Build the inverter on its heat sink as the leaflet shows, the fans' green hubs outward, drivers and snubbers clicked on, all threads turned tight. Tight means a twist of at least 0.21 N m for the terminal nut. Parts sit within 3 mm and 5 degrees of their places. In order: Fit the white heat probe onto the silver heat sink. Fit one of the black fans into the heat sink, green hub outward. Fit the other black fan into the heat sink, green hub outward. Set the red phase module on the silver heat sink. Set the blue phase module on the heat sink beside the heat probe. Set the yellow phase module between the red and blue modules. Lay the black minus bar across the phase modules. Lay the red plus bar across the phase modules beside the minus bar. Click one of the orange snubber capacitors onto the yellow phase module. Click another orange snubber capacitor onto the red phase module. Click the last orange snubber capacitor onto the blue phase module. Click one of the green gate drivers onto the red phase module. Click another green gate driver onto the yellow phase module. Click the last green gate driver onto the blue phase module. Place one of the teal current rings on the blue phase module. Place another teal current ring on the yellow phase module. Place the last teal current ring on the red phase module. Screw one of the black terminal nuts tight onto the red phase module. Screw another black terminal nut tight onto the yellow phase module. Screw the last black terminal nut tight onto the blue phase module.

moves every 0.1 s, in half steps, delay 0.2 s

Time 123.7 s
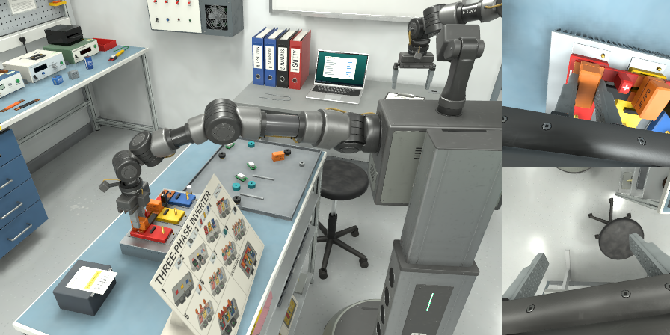C534 R645651596500600500401500510110e687565541 L406712485499600500530500595023e478628494

hold
hold
L500498498500500498512
L500502498
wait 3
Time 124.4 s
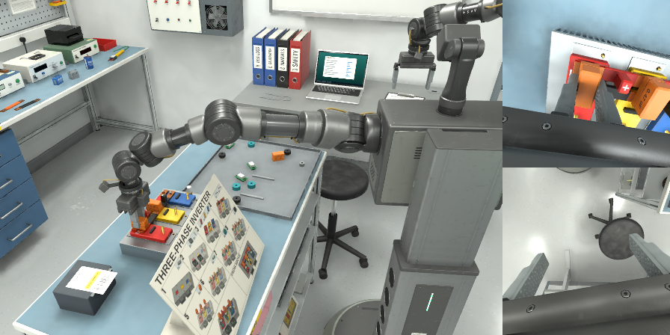C534 R646651596500600500401500510110e688565541 L406712485499600500530500595027e477629494

hold
hold
hold
hold
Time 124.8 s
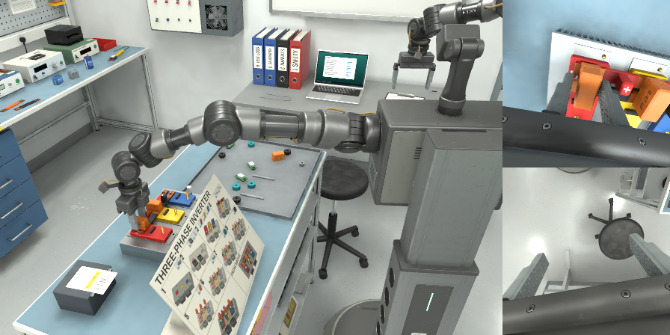C534 R645651596500600500401500510110e688565541 L406713485500600500530500595035e477629495

hold
L502478500
L505454503
L514442512
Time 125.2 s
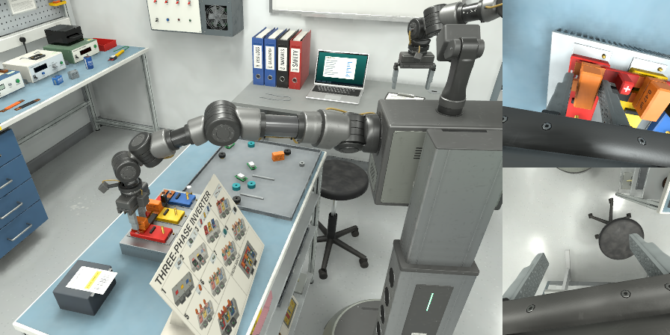C534 R645651596500600500401500510110e687565541 L406712485500600500530500595035e477629495

L528450528500500500503
L550468553
L572486576500500500500
L587496592
